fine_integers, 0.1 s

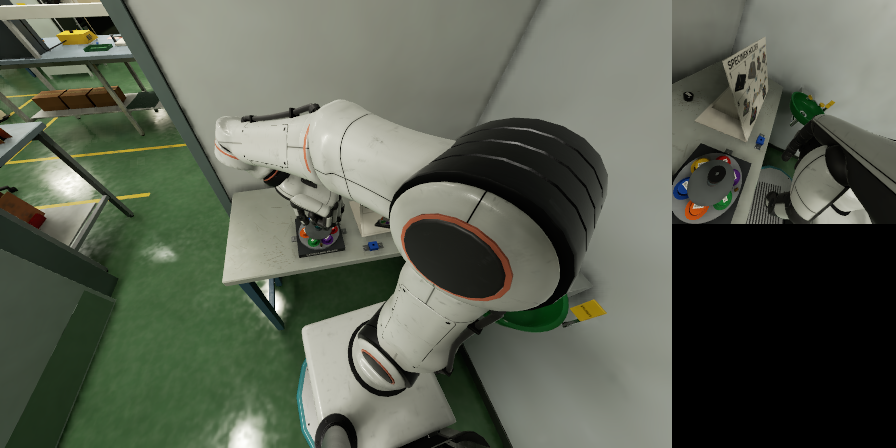R 406 66 219, 0 0 -100, -29 -96 0, 38, tips 21 25 176, 21 107 178, 9 62 105, -14 57 94, -30 55 85. Base. Head -16 52. Camera 12 136 717, 58 -17 -79, -28 -96 0
40583,6615,21852,-31070,4599,-13,3805,2135,2547,17649,2116,10737,17813,922,6227,10498,-1429,5741,9354,-3050,5502,8483,0,0,0,-2868,9155

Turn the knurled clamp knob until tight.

done
